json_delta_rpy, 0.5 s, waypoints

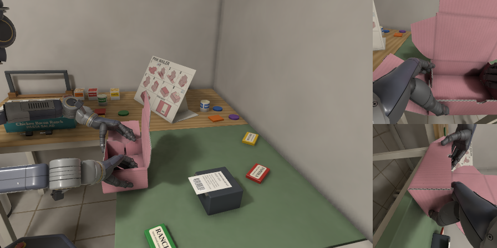R 501 -52 41, 69 9 -72, -3 100 9, 4, tips 16 37 123, 21 55 124, 3 57 126, -12 60 121, -27 63 109. L 446 139 63, 36 -63 -69, -92 -38 -13, 96, tips 15 11 122, 24 -107 124, 4 -106 125, -12 -107 122, -28 -104 103. Base. Camera 579 -648 554, 14 88 -45, 99 -14 4

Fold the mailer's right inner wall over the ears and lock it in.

{"right": {"position": {"x": 1.8, "y": -0.6, "z": -7.0}, "rotation": {"roll": -1.7, "pitch": -1.4, "yaw": 0.2}, "grip": 0.00, "thumb": {"thumb_x": 1.3, "thumb_y": 11.0, "thumb_z": -3.5}, "index": {"index_x": -0.3, "index_y": -2.1, "index_z": -1.1}, "middle": {"middle_x": 1.0, "middle_y": -7.5, "middle_z": -3.6}, "ring": {"ring_x": 0.2, "ring_y": -2.5, "ring_z": -0.9}, "little": {"little_x": 0.1, "little_y": -1.8, "little_z": -0.1}}, "left": {"position": {"x": 0.4, "y": -3.1, "z": 1.7}, "rotation": {"roll": 15.3, "pitch": 7.1, "yaw": 2.7}, "grip": 0.90, "thumb": {"thumb_x": -1.6, "thumb_y": -4.9, "thumb_z": 1.0}, "index": {"index_x": -22.0, "index_y": -4.2, "index_z": -6.1}, "middle": {"middle_x": 8.9, "middle_y": 17.8, "middle_z": 1.0}, "ring": {"ring_x": 0.1, "ring_y": -0.2, "ring_z": 0.0}, "little": {"little_x": 0.1, "little_y": -0.1, "little_z": 0.0}}}
